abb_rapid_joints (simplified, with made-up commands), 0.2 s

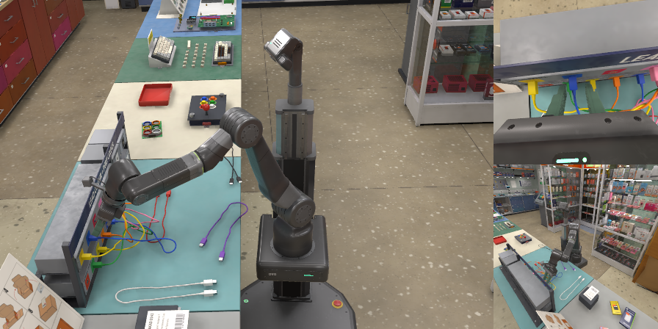R joints 52 34 61 -20 60 41, 357 -594 181, 2 -50 -86, -100 -5 0, 33. Torso joints 315. Base. Camera 1596 -13 1228, -83 -8 -54, -8 100 -3
MoveAbsJ [52.4,34.4,61.2,-19.6,60.3,40.9], v10, fine, tool0;
g_MoveTo 32.6;
Set_torso [315.0];
Set_base [0.0,0.0,0.0];

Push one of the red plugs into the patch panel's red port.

MoveAbsJ [52.6,30.8,64.6,-22.5,63.1,48.4], v200, fine, tool0;
g_MoveTo 32.7;
